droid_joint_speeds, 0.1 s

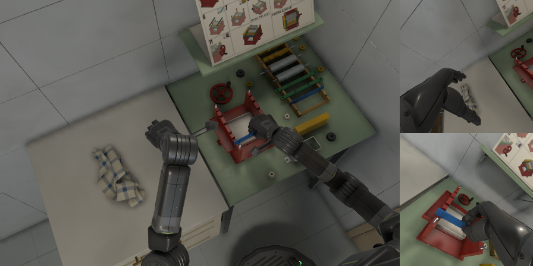R joints 38 14 -25 101 7 -89 33, 564 -156 137, 15 2 -99, 98 -12 15, 0, tips 15 44 122, 24 54 126, 7 54 125, -10 43 56, -22 42 51. L joints 89 22 -48 76 49 -102 36, 592 154 389, 0 0 -100, -100 0 0, 96, tips 15 12 123, 21 -106 124, 4 -106 125, -13 -107 122, -28 -104 102. Torso joints 382. Base. Camera 196 271 1329, 37 -20 -91, -54 -84 -3

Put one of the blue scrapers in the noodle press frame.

[-0.01, 0.00, 0.00, 0.04, -0.01, -0.02, 0.01, 1.00, 0.000, 0.000, 0.000, 0.000, 0.000, 0.000, 0.000, 0.000, 0.000, 0.000, 0.000, 0.000, 0.000, 0.000, 0.000, 0.00, 0.02, 0.01, 0.05, 0.01, -0.02, 0.02, 0.00, 0.000, 0.000, 0.000, 0.000, 0.000, 0.000, 0.000, 0.000, 0.000, 0.000, 0.000, 0.000, 0.000, 0.000, 0.000, 0.000, 0.000, 0.000, 0.00]
